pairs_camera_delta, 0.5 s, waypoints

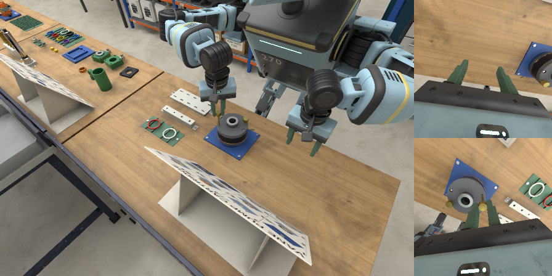R 39 -90 786, 7 63 77, -99 12 -1, 19. L 280 23 679, 7 64 77, -76 -46 45, 64. Base. Camera 1522, -7 -63 -77

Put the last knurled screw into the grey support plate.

R: position x=+0 y=+6 z=+9 rotation rx=+0.0 ry=-0.1 rz=+0.0 grip=-18 | L: position x=+0 y=+0 z=+0 | base forward=+0 left=+0 turn_left=+0.0
